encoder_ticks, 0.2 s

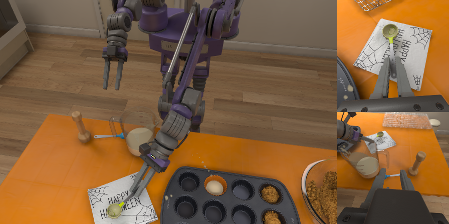R joints 6 16 147 15 32 -14, 540 -205 177, 82 4 -58, 2 -100 -5, 32. L joints -10 78 107 25 45 147, 837 -52 30, 58 -42 -70, -54 -84 5, 12. Torso joints 325. Camera 1175 108 756, -68 -12 -72, -17 99 0
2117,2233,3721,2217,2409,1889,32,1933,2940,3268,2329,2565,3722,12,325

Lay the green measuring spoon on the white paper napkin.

2117,2233,3722,2218,2408,1888,32,1932,2968,3269,2328,2563,3723,8,325
